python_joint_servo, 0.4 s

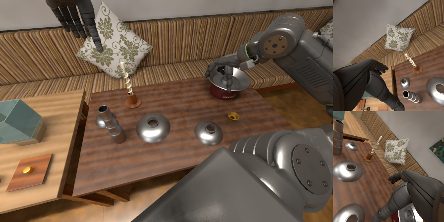R joints -66 63 96 136 90 -81 19, 316 -418 316, 0 0 -100, 100 0 0, 81, tips 13 -11 103, 20 89 104, 5 90 105, -9 33 59, -18 33 54. L joints 151 -1 -116 82 -61 70 -108, 469 -93 484, 0 0 -100, -100 0 0, 81, tips 13 10 103, 18 -89 104, 3 -90 105, -11 -90 102, -24 -88 86. Torso joints 663. Camera 114 -47 608, 52 -37 -77, -58 -81 0
right.servo_j([-1.159, 1.101, 1.667, 2.374, 1.564, -1.414, 0.340])
right.gripper.move(0.081)
right.move_thumb(0.013, -0.011, 0.103)
right.move_index(0.020, 0.089, 0.104)
right.move_middle(0.005, 0.090, 0.105)
right.move_ring(-0.009, 0.033, 0.059)
right.move_little(-0.018, 0.033, 0.054)
left.servo_j([2.634, -0.018, -2.024, 1.426, -1.059, 1.220, -1.887])
left.gripper.move(0.081)
left.move_thumb(0.013, 0.010, 0.103)
left.move_index(0.018, -0.089, 0.104)
left.move_middle(0.003, -0.090, 0.105)
left.move_ring(-0.011, -0.090, 0.102)
left.move_little(-0.024, -0.088, 0.086)
torso.move(0.663)

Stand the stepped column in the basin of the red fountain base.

right.servo_j([-1.161, 1.060, 1.581, 2.392, 1.532, -1.341, 0.332])
right.gripper.move(0.075)
right.move_thumb(0.013, -0.006, 0.104)
right.move_index(0.020, 0.081, 0.105)
right.move_middle(0.005, 0.085, 0.105)
right.move_ring(-0.009, 0.034, 0.056)
right.move_little(-0.018, 0.032, 0.050)
